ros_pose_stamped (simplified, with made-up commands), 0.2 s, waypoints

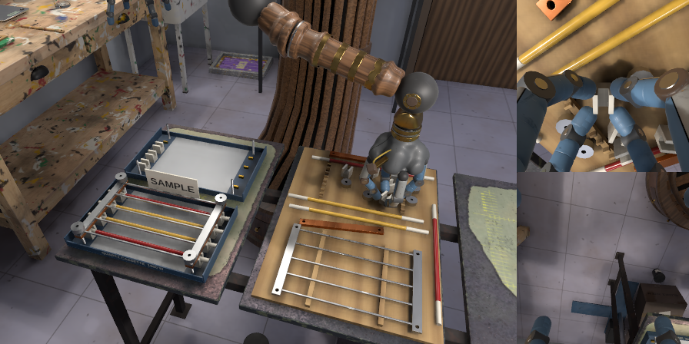R 462 -353 237, 0 0 -100, 0 100 0, 195, tips 0 -110 179, 109 0 179, 0 109 179, -109 0 179. L 351 672 40, 0 0 -100, 74 -67 0, 28, tips 0 24 178, 23 0 178, 0 -23 178, -24 1 178. Camera 1049 1027 730, -48 -59 -65, -77 63 -1
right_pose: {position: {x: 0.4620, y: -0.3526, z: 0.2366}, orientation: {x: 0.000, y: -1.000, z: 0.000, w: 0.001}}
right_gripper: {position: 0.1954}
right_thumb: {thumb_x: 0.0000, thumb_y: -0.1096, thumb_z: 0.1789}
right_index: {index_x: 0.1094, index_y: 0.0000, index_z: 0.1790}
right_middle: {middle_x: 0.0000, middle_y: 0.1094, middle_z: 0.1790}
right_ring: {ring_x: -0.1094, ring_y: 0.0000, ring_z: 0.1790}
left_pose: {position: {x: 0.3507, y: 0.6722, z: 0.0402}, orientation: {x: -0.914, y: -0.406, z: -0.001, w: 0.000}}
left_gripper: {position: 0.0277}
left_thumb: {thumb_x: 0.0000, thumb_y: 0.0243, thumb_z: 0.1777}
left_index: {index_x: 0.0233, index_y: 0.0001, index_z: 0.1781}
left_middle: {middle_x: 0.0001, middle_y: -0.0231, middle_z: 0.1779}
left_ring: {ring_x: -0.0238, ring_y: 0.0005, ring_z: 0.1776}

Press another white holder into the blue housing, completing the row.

right_pose: {position: {x: 0.4618, y: -0.3524, z: 0.2367}, orientation: {x: -0.001, y: -1.000, z: 0.001, w: 0.001}}
left_pose: {position: {x: 0.3505, y: 0.6720, z: 0.0421}, orientation: {x: -0.914, y: -0.405, z: -0.001, w: 0.000}}
left_gripper: {position: 0.0119}
left_thumb: {thumb_x: 0.0000, thumb_y: 0.0131, thumb_z: 0.1715}
left_index: {index_x: 0.0058, index_y: 0.0000, index_z: 0.1681}
left_middle: {middle_x: 0.0001, middle_y: -0.0056, middle_z: 0.1681}
left_ring: {ring_x: -0.0072, ring_y: 0.0003, ring_z: 0.1685}
